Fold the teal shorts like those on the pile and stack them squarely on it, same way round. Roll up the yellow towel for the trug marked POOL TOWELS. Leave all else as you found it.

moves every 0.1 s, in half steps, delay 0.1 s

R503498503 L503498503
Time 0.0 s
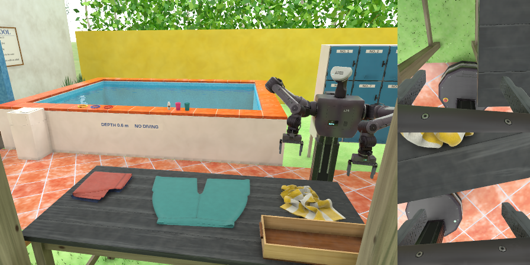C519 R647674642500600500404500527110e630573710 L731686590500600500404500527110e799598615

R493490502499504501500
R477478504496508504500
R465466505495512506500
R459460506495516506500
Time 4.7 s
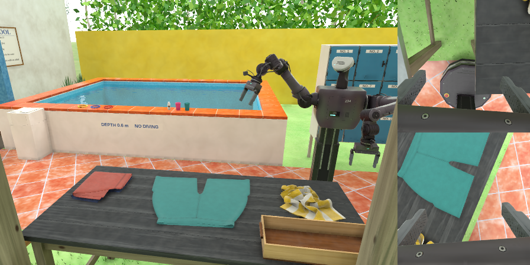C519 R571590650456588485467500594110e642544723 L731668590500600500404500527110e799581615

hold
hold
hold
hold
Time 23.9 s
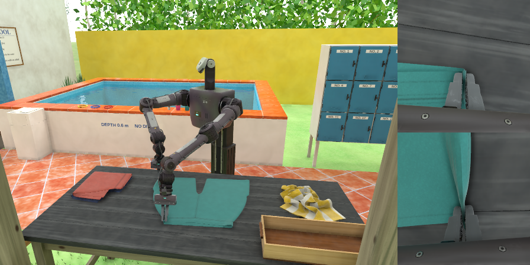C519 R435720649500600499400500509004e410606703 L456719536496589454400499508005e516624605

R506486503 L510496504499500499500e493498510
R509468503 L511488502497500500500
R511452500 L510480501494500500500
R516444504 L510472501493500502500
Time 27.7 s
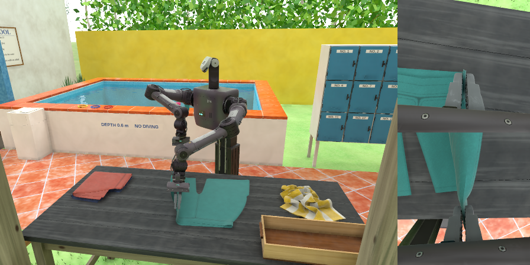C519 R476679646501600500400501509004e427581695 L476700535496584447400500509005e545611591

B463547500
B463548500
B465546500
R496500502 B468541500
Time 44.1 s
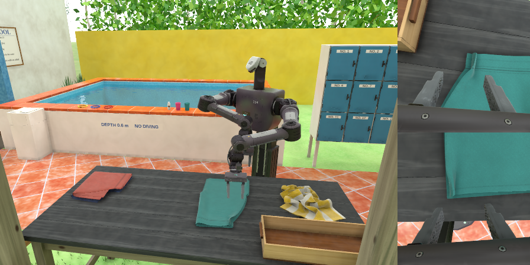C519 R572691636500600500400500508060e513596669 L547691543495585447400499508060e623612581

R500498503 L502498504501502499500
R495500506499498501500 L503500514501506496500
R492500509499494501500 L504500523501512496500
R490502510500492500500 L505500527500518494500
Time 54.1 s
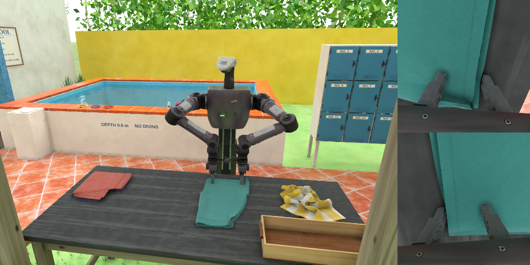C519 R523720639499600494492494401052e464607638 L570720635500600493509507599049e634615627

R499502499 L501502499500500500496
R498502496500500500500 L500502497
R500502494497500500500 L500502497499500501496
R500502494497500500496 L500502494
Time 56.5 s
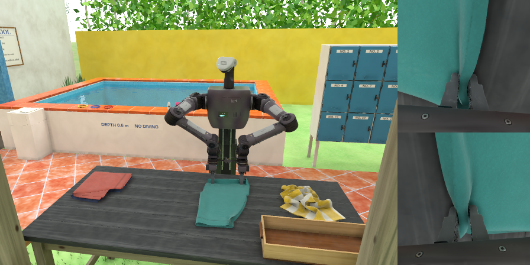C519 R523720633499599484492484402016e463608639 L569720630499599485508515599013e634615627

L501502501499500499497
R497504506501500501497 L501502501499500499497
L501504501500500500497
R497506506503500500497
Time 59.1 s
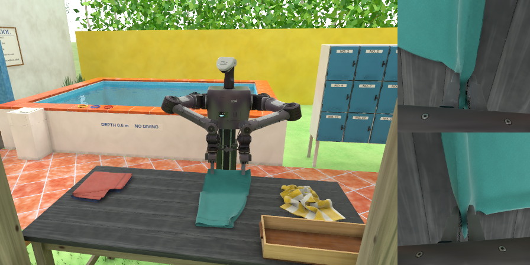C519 R521692614499599486492486401009e458590642 L568692611499599486508514599010e637598627

R496484472 L499482472500500500500e491486497
R498490484 L498490484
hold
hold
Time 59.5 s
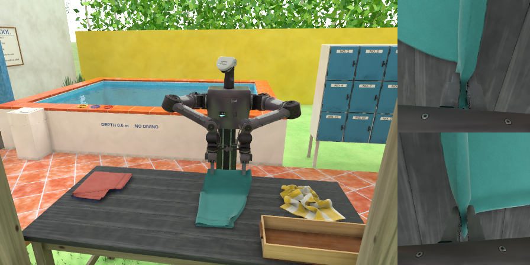C519 R521689608499599486492486401009e459588641 L567688604499599486508514599010e635595626

hold
R499498501
hold
L503500500
R499498501
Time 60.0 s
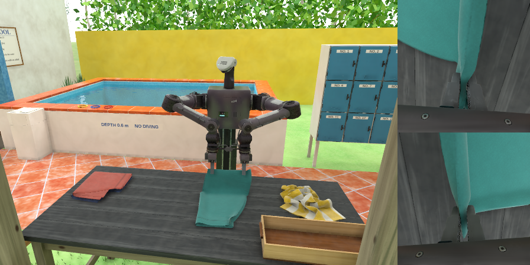C519 R521689608499599486492486401009e459588641 L567689604499599486508514599010e635595626

hold
hold
B503500500
B510500500
L501500501 B521501500
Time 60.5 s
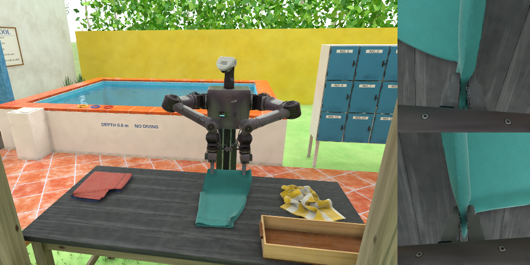C519 R520688608499599486492486401009e459588641 L567689604499599486508514599010e636595626

B530501500
B537500500
B539500500
B537500500
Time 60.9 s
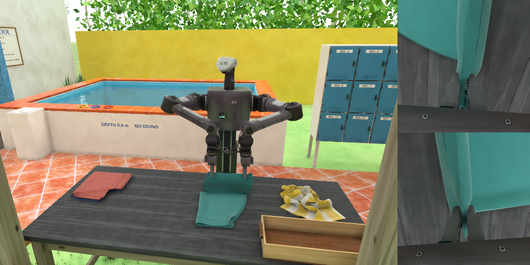C519 R520689595499599486492486401009e458588629 L567689591499599486508514599010e635595614

B532500499
B524500500
B513500500
hold
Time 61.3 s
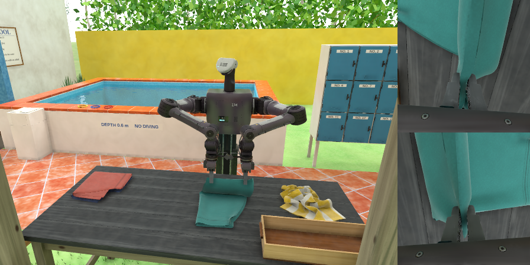C519 R518689580499599486492486401009e457588615 L565689577499599486508514599010e634595600

hold
hold
hold
hold
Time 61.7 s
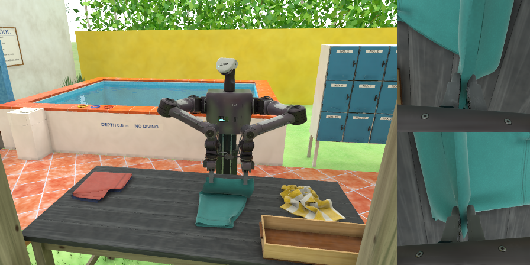C519 R518688581499599486492486401009e457588614 L565688577499599486508515599010e634595599

hold
hold
hold
hold
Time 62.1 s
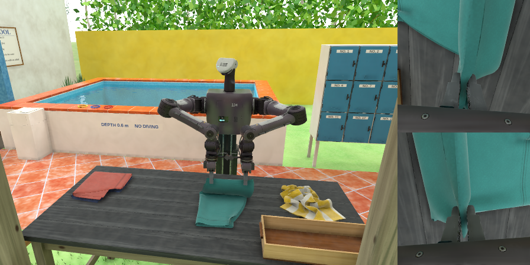C519 R518689580499599486492486401009e457588614 L565689576499599486508514599010e633595599

hold
R498504490 L498504490
R499508477503500500500 L499508477503500500500
R499512472506500500500 L499512472506500500500
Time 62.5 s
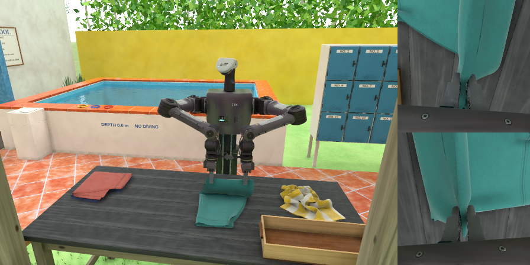C519 R518689579499599486492486401009e457588614 L565689575499599486508514599010e633595599

R499516469506500500500 L497514468506500500500
R499518466506500500500 L497516465506500500500
R497518465 L499518463504500498500
R497522465504500498500 L499522463504500498500
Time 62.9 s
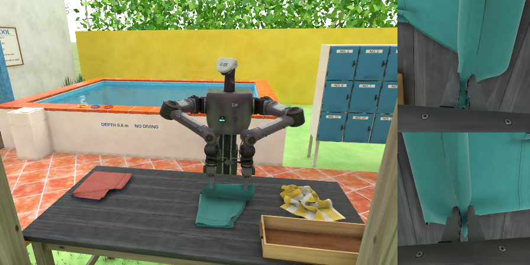C519 R518693572499600491491491401009e460591611 L564693568499600491508509599010e630597597

R496526463506500500500 L496526463506500500500
R497530465506500500500 L497528465504500501497
R497532465 L499530466503500500500
R497532468503500500500 L499532469503500500500
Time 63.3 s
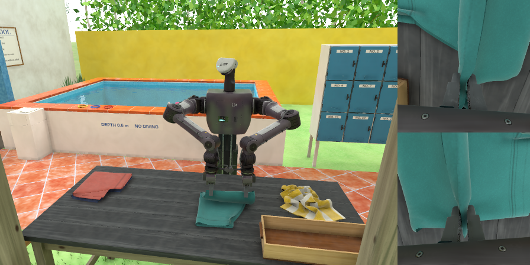C519 R517699563500600495492495400009e466595609 L564699559499600495508505600010e624601596

R498532470503500500500 L498534470503500500500
R498534473503500500500 L498534470503500500500
R496536475 L498534476503500500500
R496534477501500501500 L498534479
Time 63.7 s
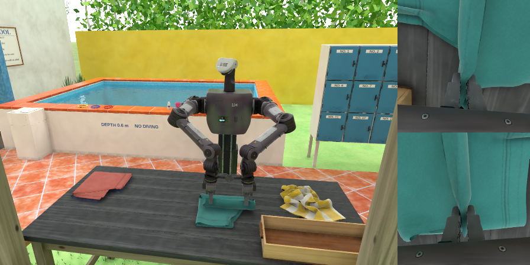C519 R517706556500600498491498400009e472601606 L563707552500600498508502600009e617606594

R498532482503500500500e541526492 L498532482501500499500
R500528486e538520492 L500528486
R498524490e530520495 L501522490501500501500
R498512496500500500500e521514498 L501512496
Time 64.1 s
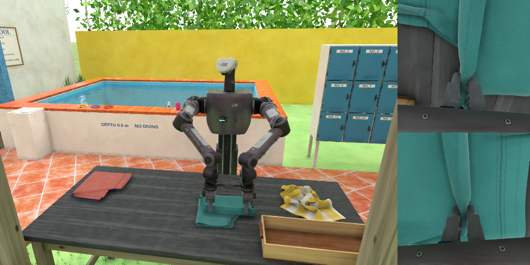C519 R516714551500600500491500400009e479606605 L563714547500600500508500600009e610610594

Re513508498
hold
hold
hold
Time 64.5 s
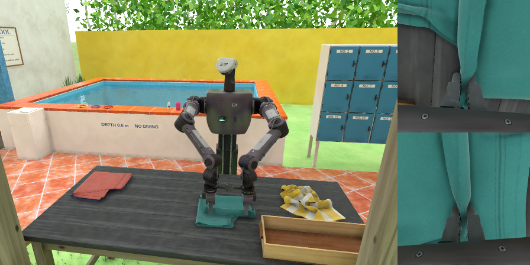C519 R516716550500600500492500400009e481607605 L563716546499600500508500600009e609612594

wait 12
R499500501499500501515 L500500503499500499515
hold
R500500503500500500500
hold
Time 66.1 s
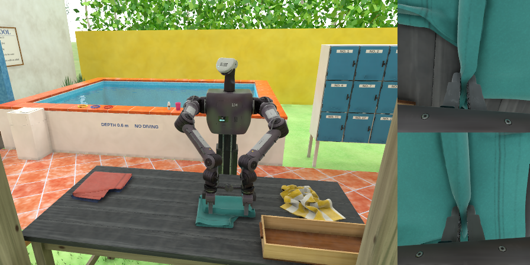C519 R516716550500600500492500400009e481607605 L563716546500600500508500600009e609612594

hold
hold
hold
hold
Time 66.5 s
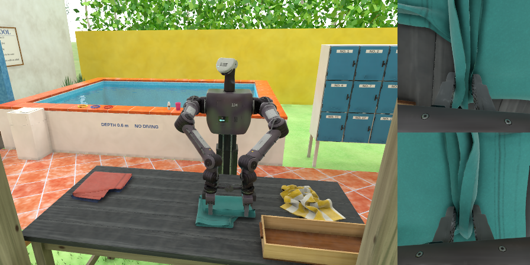C519 R516716550500600500492500400024e481607605 L563716546500600500508500600024e609612594

R500496503500500500506 L501498501500500500505
R499496499 L500496497
R498496490497500500514 L500496492499500501514
R497496483494500500500 L499494483497500500500
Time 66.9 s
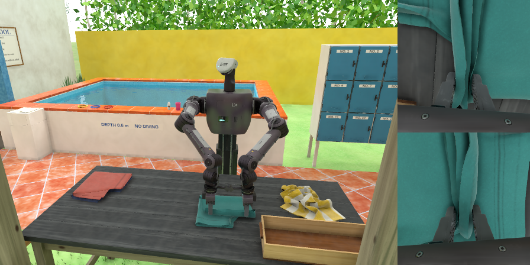C519 R516716550500600500492500400024e481607605 L563716546500600500508500600027e608612594

R498494479494500500515 L499494477494500500509
R498494473493500502500 L498494473492500500500
R499494469490500502509 L499494469492500500509
R496494466489500500500 L497494468490500502500
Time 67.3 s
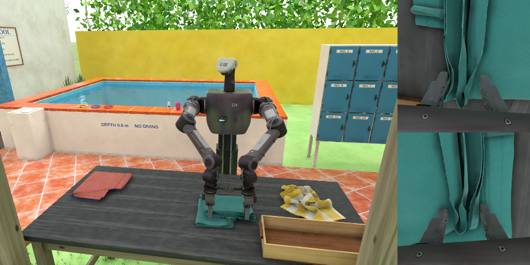C519 R516715544500600496492496400047e483607604 L562715540500600496508504600047e606612594

R496494466489500500504 L497494468487500502504
R496492472487500502500 L499492472486500500500
R498488479487500502500 L499490477486500500500
R498482484489500500500 L498482484489500500500e499490499
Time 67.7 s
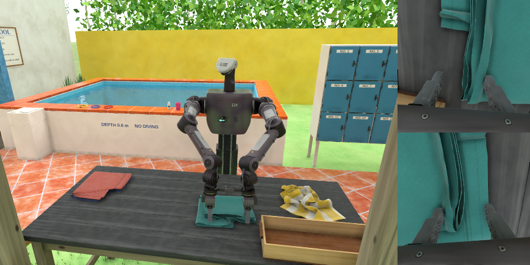C519 R515714537499599487492487401060e485608604 L562714533499599487508513599060e605612594

R500476489489500500500 L500474489489500500500e507484498
R498472493489500500500 L500472494489500500500e514486500
R498470496489500500500 L500472497490500502500e514486500
R502470507 L502470507
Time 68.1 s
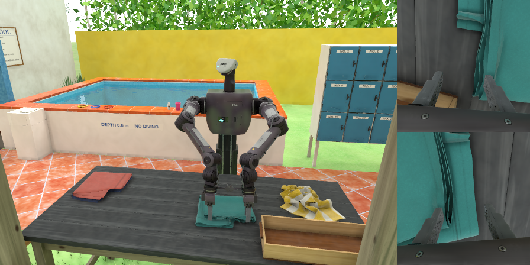C519 R515710533498598479492479403060e481605604 L561709529499598478508522597060e608608594

R502464518 L502464518497500500500
R502458530 L504458528
R503452538 L504452537
R504452545 L504454545
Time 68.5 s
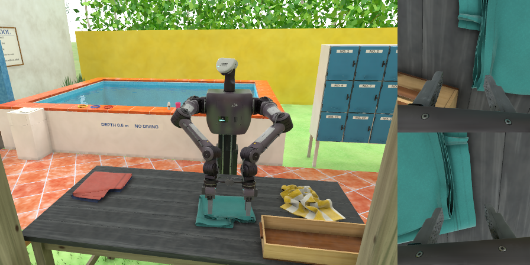C519 R515702536498597476492476403060e475599605 L562702532498597475508525597060e615603594

R502460551 L505460551
R499472557e473476511 L503470555503500500500
R499482562504500501500 L502482562506500500500
R498490567507500501500 L501490566506500500500e517488505
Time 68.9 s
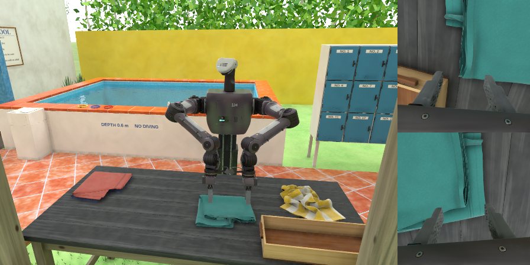C519 R516693547498597476492476403060e467592608 L563693543498597476508524597060e623598595

R497492571507500498500 L500492571507500498500
R491492574507500498500 L497492574507500498500
R488492574506500500500 L495492575507500498500
R490496573506500500500e475490515 L495496572507500501500
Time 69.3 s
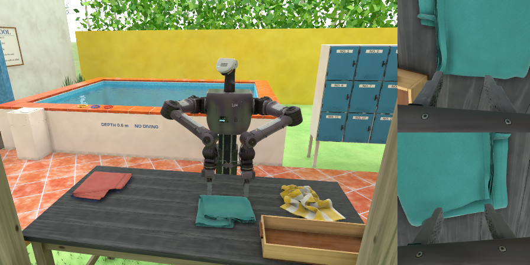C519 R515691562498598480492480402060e460590612 L562692558499598480508520598060e627596596

R488498568506500500500 L497498568506500500500
R488498563506500500500 L496498562506500500500
R489498556506500500500 L495498555506500500500
R493498537 L497498538
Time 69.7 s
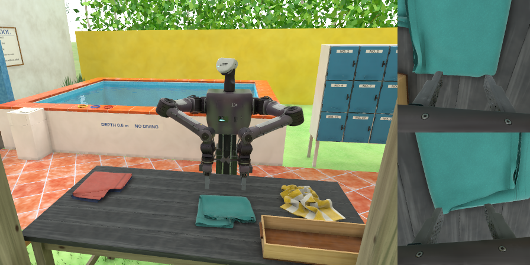C519 R512691577499599484492484402060e454588616 L561691572499599485508515598060e629596597

R498500517
hold
R501500501 L501500501
L500500503
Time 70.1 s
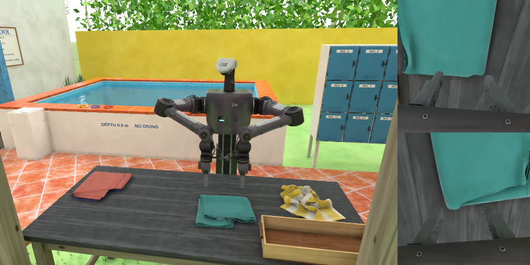C519 R511691581499599485492485401060e451588617 L561691577499599486508514599060e630596597

hold
hold
L497498503
hold
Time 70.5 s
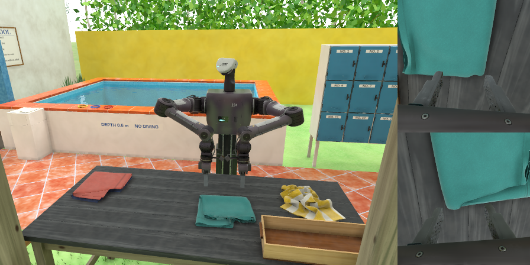C519 R511691581499599486492486401060e452588617 L561691577499599486508514599060e630596597

hold
R501500501 L501500501
R502510504 L502510504
R502520504 L502522507
R504528504 L500530506
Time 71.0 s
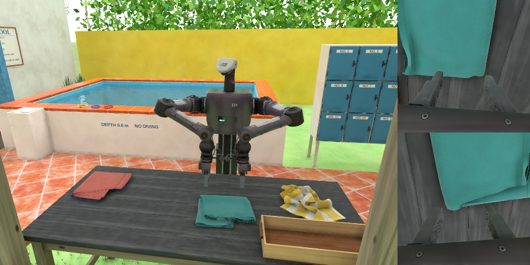C519 R511692581499599486492486401060e452589617 L561692577499599486508514599060e629597597

R504534504503500500500 L500534506500500500503e490512496
R503540506 L500538508
R504542507500500500503 L502540507
R504544507 L500544508
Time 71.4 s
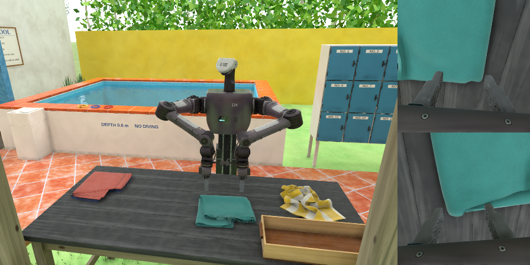C519 R512700582499599487492487401060e454593615 L560700578499599486508514599060e628600597

R504544507500500500500e517524488 L500544508503500500500
R506544505 L500544508
R504542504 L500544508
R503540506 L502540507
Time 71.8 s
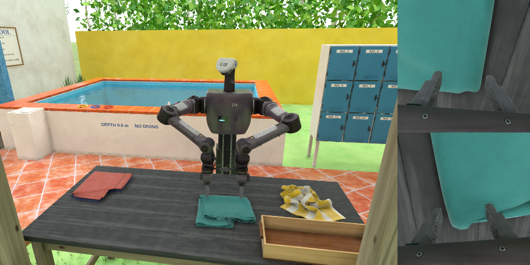C519 R513710583499599487492487401063e456599613 L560710580499599488508512599063e626606596

R504536504 L500534506500500500503
R503530506 L499530507
R503524506501500499500 L500524506
R502512504 L502514504
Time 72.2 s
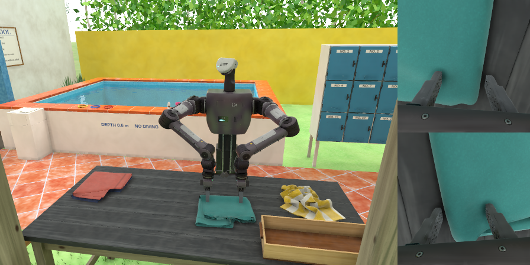C519 R514718584499599487492487401063e458604612 L560718581499599488508512599063e624611596

L500504503500500500503
hold
hold
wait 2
R500502503500500500496 L500502503500500500496
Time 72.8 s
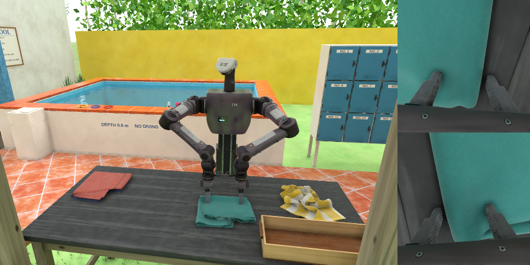C519 R514720584499599488492488401063e458605612 L560720581499599488508512599066e624612597

hold
hold
L501502501500500500496
R501502501500500500496
R500502500 L501500501499500501496
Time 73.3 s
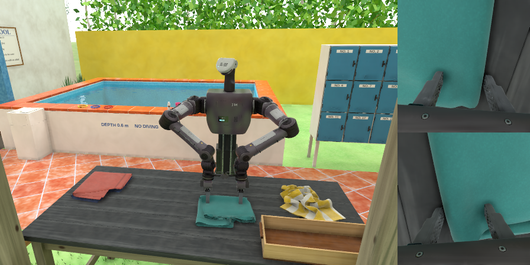C519 R514720584499599487492487401060e458605612 L560720581499599487508513599060e624612597

R500500500499500501496 L501500499
R500502497497500500500 L500502497497500500496
R500502497497500500496 L500502497
R498502496497500500500 L500502497497500500496
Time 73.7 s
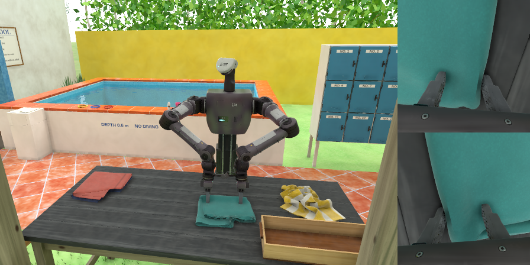C519 R514720583499599486492486401052e459605612 L560720580499599486508514599052e624612597

R500502497497500500496 L501502496496500502500
R500502494494500500500 L501502496494500500496
R498502496494500500496 L501502493494500500500
R498502493493500502500 L500502494494500500496
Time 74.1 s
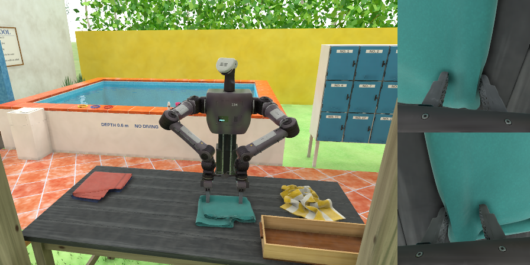C519 R514720582499599483492483402044e458605612 L560719579498598483508517598045e624612597

R498502493493500502496 L501502493492498500500
R497502492492500500500e501498499 L500502494492500500496e496496499
R497502492492500500496e501496499 L501504493493500502500
R498504490 L500504492496500502496
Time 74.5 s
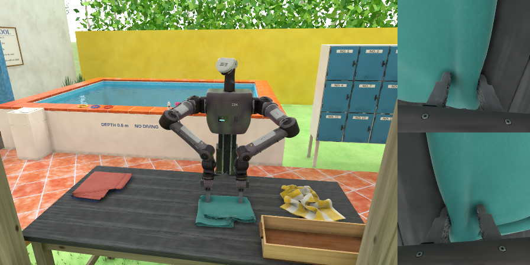C519 R514719582498598479492479403038e458605612 L560719579498598478508522597038e624612597

R498504490497500500496 L500504489497498500500
R498504487 L500504489497498500496
R497504492497502500496 L500504489497500500500
L500502494497500500496
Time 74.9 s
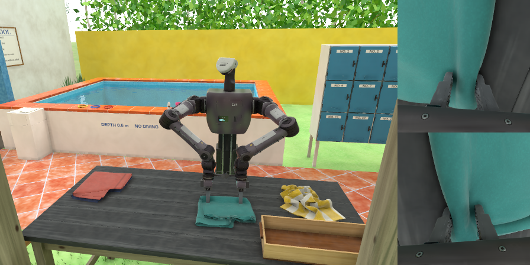C519 R514719580498597477492477403031e459605612 L560719578498597477508523597031e624612597

R499502499499500501496
L501502499500500500496
R500502500500500500496
L501502501500500500496
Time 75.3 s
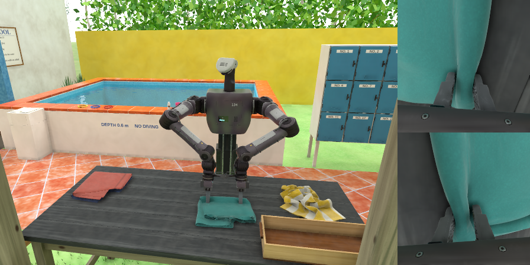C519 R513719579498597476492476403025e459605612 L560719577498597476508524597026e624612596

R499502501500500500496
L501504501500500500496
R497504500500500500496
L501504501500500500496
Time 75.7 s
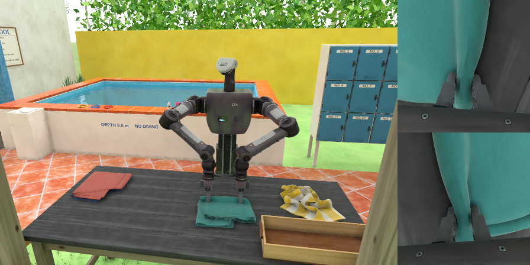C519 R514719579498597476492476403020e459605612 L560719577498597476508524597022e624612597

R499504501500500500496
L501504501501500499496
R499506501500502500496
L501504501501500501496
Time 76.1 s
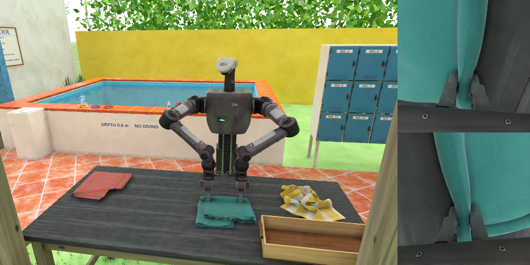C519 R514719579498597475492475403015e459605612 L560719576498597475508525597017e624611596

R497506506501500501496
L500504503501498499496
hold
hold
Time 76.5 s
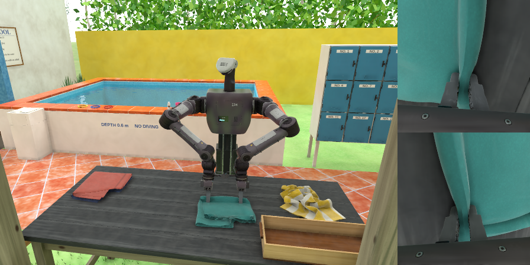C519 R514719579498597475492475404013e459605612 L560719576498597475508525597013e624611596

R497506506503500500497 L503506503
R497504503503500500497 L501502501501502501497
R497492500503500500497 L500492497503502500497
R497478494504500501497 L501478490503500500497
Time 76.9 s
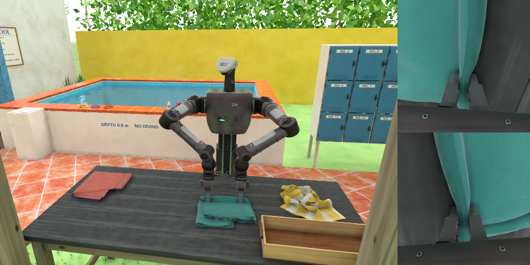C519 R514719579498597475492475404012e458605612 L560719576498597475508525597013e624611597

R497464489504500501497 L500464486503498500497
R500454486503500500500 L500456486504500498497
R500450486503500500500 L498450484
R498446484503500500500e501470499 L498446482503500500500
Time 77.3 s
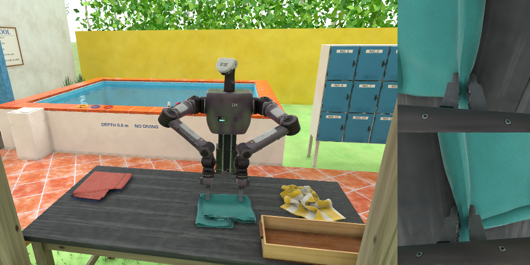C519 R513712576498597478492478403012e457601613 L559712573498598478508522597011e625608596

R500444486503500500500e501464501 L498442482503500500500e499466499
R501440484506500500500 L499440483504500498500e496462496
R500436486 L498438484506500500500
R498434484503500500500 L498436484506500500500
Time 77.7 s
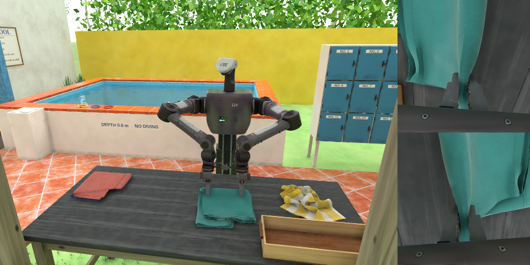C519 R513700572499598481492481402011e457593613 L559700569498598480508520598011e626600596

R498434487506500500497 L498436484
R498434487 L498434484504500498500
R501434487503500500500 L500434486e493462502
R500434489506500500500 L500434489506500500500e487442505
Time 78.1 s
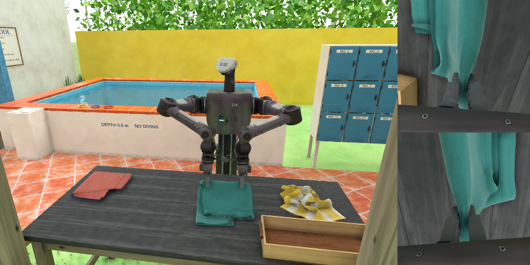C519 R513685569499599484492484402011e456586615 L558686565499599484508516598011e626594596

R500436492506500500500 L500436492506500500500e482432508
R500438492504500501500 L500438492504500498500e481430512
R500440492504500501500e513468504 L500440492504500498500e483442512
R501444493e514462505 L501442493e489462509
